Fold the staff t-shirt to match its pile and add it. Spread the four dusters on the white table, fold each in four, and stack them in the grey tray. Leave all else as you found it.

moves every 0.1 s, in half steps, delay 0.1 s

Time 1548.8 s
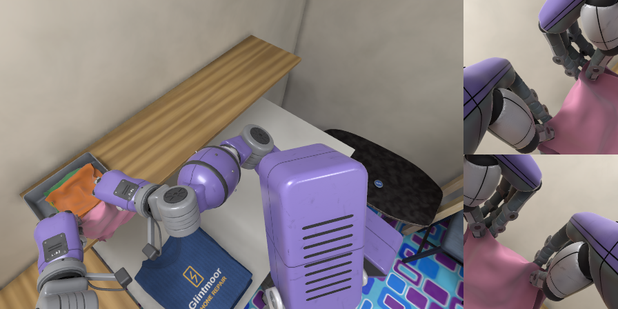C556 R430630309452582532421444525000t519545621i523561626m503557626r488551621e512633345 L415630292462582542537555425000t517466623i521451625m504453625r488453622e440633184

hold
hold
hold
hold
hold
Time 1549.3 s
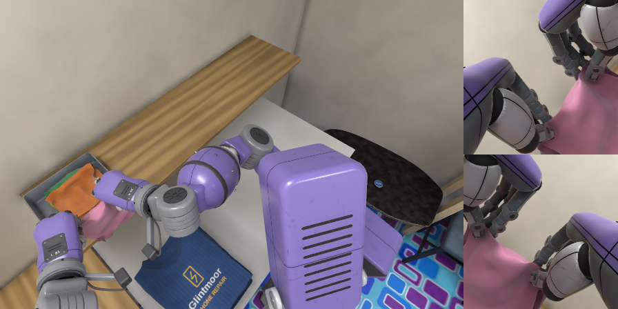C556 R430630309452582532421444525000t519545621i523561626m503557626r488551621e512633345 L415630292462582542537555425000t517466623i521451625m504453625r488453622e439633184

hold
hold
hold
hold
hold
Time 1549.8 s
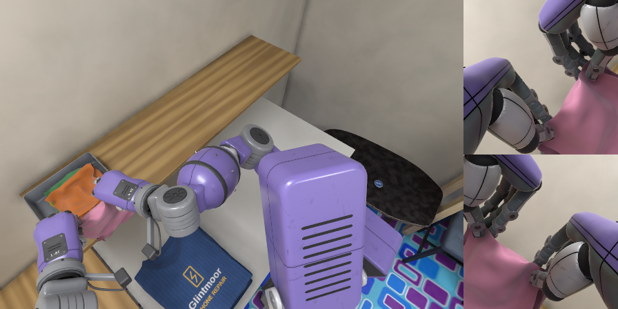C556 R430630309452582532421444525000t519545621i523561626m503557626r488551621e512633345 L415630292462582542537555425000t517466623i521451625m504453625r488453622e439633184

hold
hold
hold
hold
hold
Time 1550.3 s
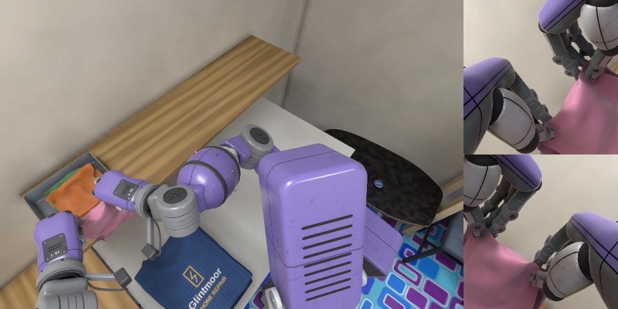C556 R430630309452582532421444525000t519545621i523561626m503557626r488551621e512633345 L415630292462582542537555425000t517466623i521451625m504453625r488453622e439633184

hold
hold
R489500505499500499500 L490500504499500499500
R477500511497500497500 L479500509
R463500519496500496500 L464500517497500497500
R453502526496502496500 L454502524496500496500
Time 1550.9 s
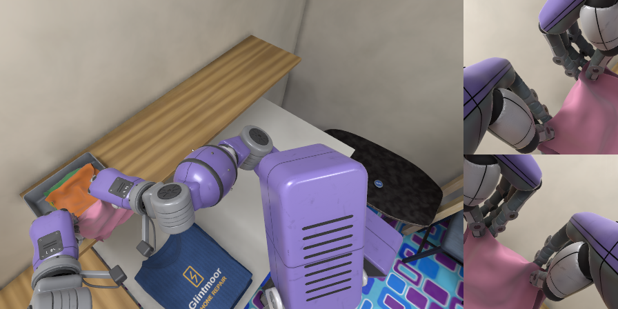C556 R427630310453583531420445525000t519545621i523561626m503557626r488551621e511633345 L412630293462583541537554425000t517466623i521451625m504453625r488453622e439633185

R448506533494502494500 L450504531494500494500
R451510536493500493500 L452508534493500493500
R455512534493500493500 L455514534493498493500
R457516533494500494500 L455516534494498494500
R457518533494500494500 L457520533494500494500e491490537
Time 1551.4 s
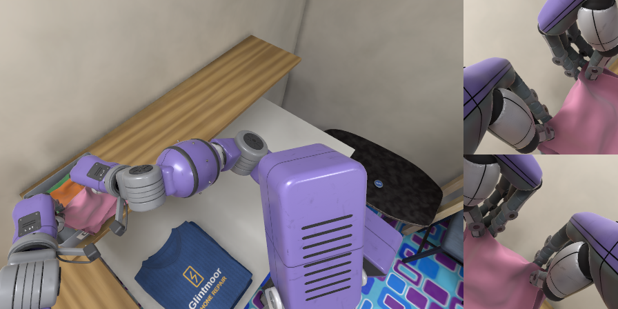C556 R415632318459587527417452529000t519545621i523561626m503557626r488551621e508635342 L400632301467587536541547422000t517466623i521451625m504453625r488453622e435631195

R460520533496500496500 L460522533497500494500
R461522532496500496500 L461522532496500496500
R464526532496500496500 L462526530496500496500
R465526530496500496500e493502490 L465524530496500496500
R467526529497500497500e493494490 L467526529
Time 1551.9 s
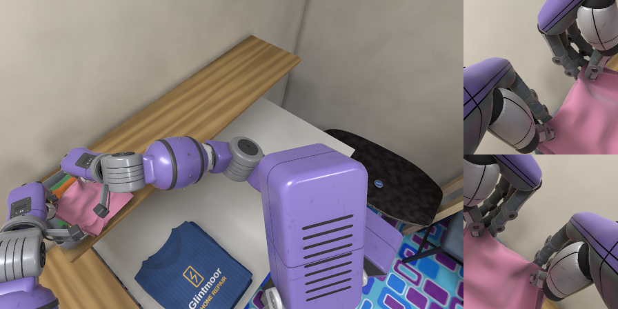C556 R405638326464590523415458531000t519545621i523561626m503557626r488551621e505637338 L390638309472590532543542420000t517466623i521451625m504453625r488453622e433629205

R468524527497500497500e495490489 L468522527497500497500
R470524526497500497500e497488489 L470524526
R470524526497500497500e498488486 L470524526497498497500
R471524525497500497500e493490481 L473526523497498497500
R474522522e491490481 L473524523497500497500
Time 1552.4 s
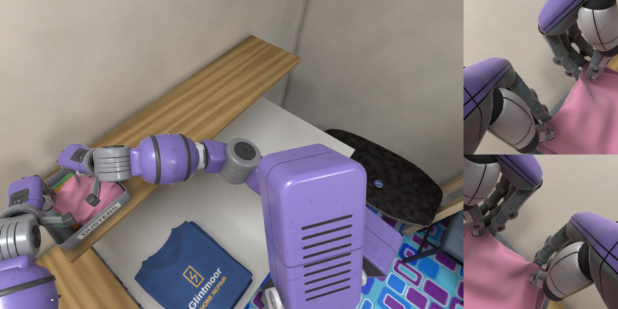C556 R397645333467592521413462532000t519545621i523561626m503557626r488551621e504635335 L382644316475592530544538419000t517466623i521451625m504453625r488453622e431631214

R475526521496500498500e491498481 L475528521497500497500
R475526521e489498480 L477526519497500497500
R478524518497500497500e488496473 L478524518
R480520516e485498470 L478520518499500499500
R481524515499500499500 L481524515
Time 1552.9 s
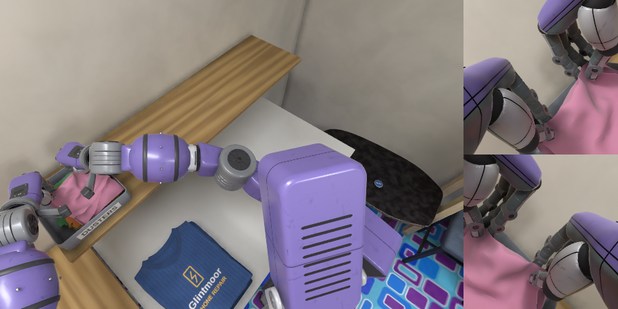C556 R391651339469593518412465533000t519545621i523561626m503557626r488551621e501633329 L376651321477593528545535418000t517466623i521451625m504453625r488453622e430633223

R486520514499500499500 L484520512499500499500
R490516510 L490516510
R494506506 L496508504
R499502501 L499502501
hold
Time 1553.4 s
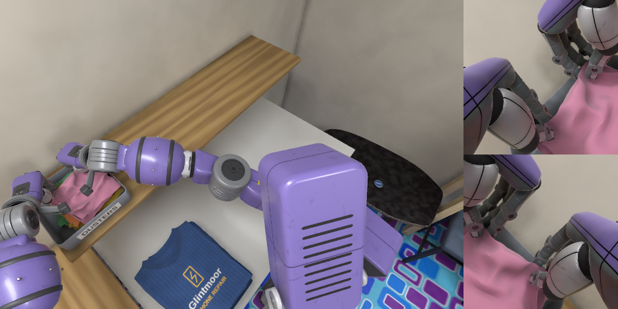C556 R388655341470594517412466533000t519545621i523561626m503557626r488551621e497635323 L373655324478594527545534418000t517466623i521451625m504453625r488453622e430635228

hold
R499500501
R499502501499500499500 L499502501
R497504503 L499504501499500499500
R496506504 L497508503
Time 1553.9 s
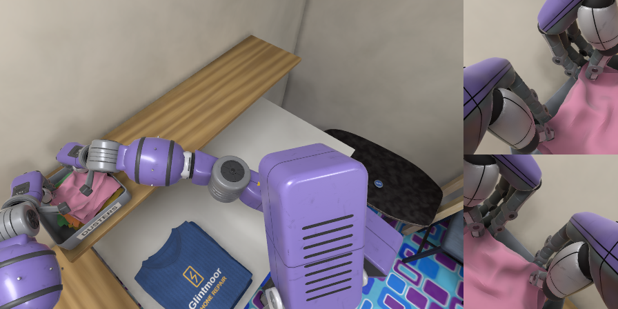C556 R388655341471594517412467533000t519545621i523561626m503557626r488551621e497635322 L373655324478594527545534418000t517466623i521451625m504453625r488453622e430635228

R494508506 L494508503500498497500
R494510503499500499500 L493510504
R496510504 L494510503499500499500
R499508501e491502470 L496512504
R500508503 L496510504499500499500
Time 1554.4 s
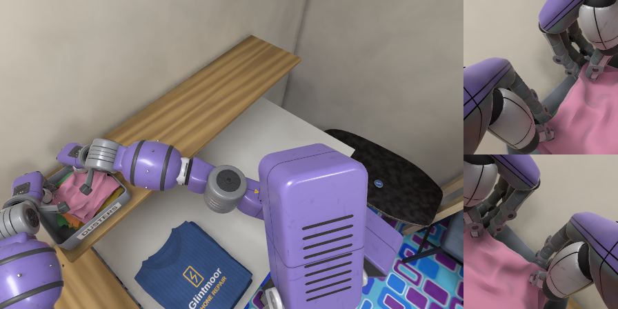C556 R387657342471594516412467533000t519545621i523561626m503557626r488551621e495635315 L372657324480594526546532418000t517466623i521451625m504453625r488453622e430636230

R500508503e496504490 L496512504
R500510503e496506487 L497510503
R499512501500500500500 L497512503
R499512501e500508508 L496510501
R500512503e501508516 L497510503
